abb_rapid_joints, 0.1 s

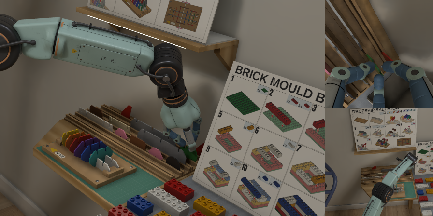R joints 10 37 50 23 58 14, 741 -48 821, 41 22 -88, 80 -55 23, 15, tips 0 -16 147, 14 8 147, -14 8 147. Torso joints 23. Base. Camera 338 -958 1322, 31 87 -39, 95 -29 10
MoveAbsJ [10.0,36.8,50.1,22.5,58.4,14.0], vmax, fine, tool0;
g_MoveTo 15.5;
Set_thumb [0.0,-15.6,146.8];
Set_index [14.1,7.6,146.8];
Set_middle [-13.6,7.7,146.6];
Set_torso [22.7];
Set_base [0.0,0.0,0.0];

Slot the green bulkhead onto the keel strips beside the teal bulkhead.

MoveAbsJ [9.5,38.7,47.7,20.4,60.2,15.7], vmax, fine, tool0;
g_MoveTo 15.4;
Set_index [14.5,8.1,146.1];
Set_middle [-13.7,7.7,146.0];
Set_base [-0.1,0.1,0.0];
